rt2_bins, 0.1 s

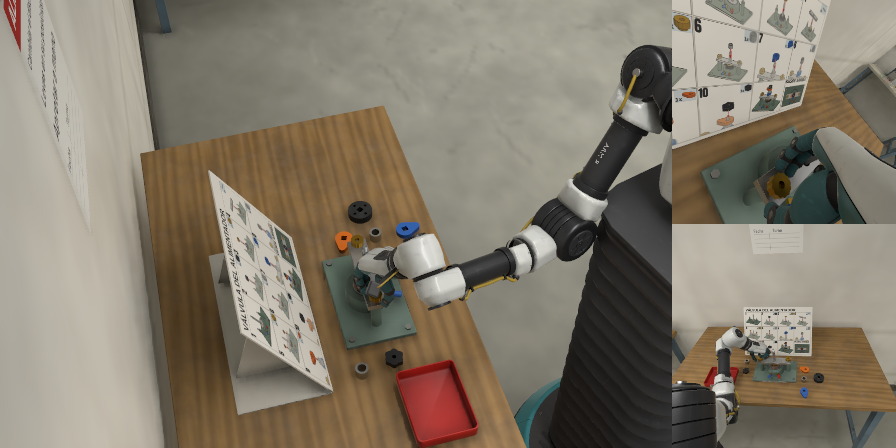R 531 -292 110, 1 1 -100, 24 -97 -1, 36, tips 15 22 125, 24 73 126, 6 73 125, -10 40 66, -21 39 59. Base. Camera 1062 681 1562, -28 -61 -74, -88 48 -5

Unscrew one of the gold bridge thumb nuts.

0 128 128 128 127 129 96 158 128 128 128 128 128 128 128 128 128 128 128 128 128 128 128 128 128 128
